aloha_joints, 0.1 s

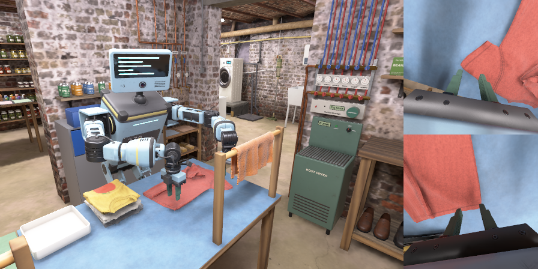R joints 118 27 -93 77 91 -87 -45, 598 -160 886, -1 0 -100, 100 8 -1, 40. L joints 118 17 -93 56 90 -86 -44, 661 156 887, 3 1 -100, -99 -13 -3, 38. Torso joints 386. Base. Camera 1307 -733 1478, -65 69 -32, 73 69 1
[2.058, 0.301, -1.627, 0.969, 1.572, -1.496, -0.770, 0.34, 2.057, 0.468, -1.619, 1.337, 1.581, -1.522, -0.787, 0.36, 0.386, 0.000, 0.000, 0.000]

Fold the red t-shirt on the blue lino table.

[2.045, 0.297, -1.627, 0.957, 1.562, -1.477, -0.821, 0.34, 2.054, 0.467, -1.629, 1.335, 1.577, -1.508, -0.783, 0.36, 0.386, 0.000, 0.000, 0.000]
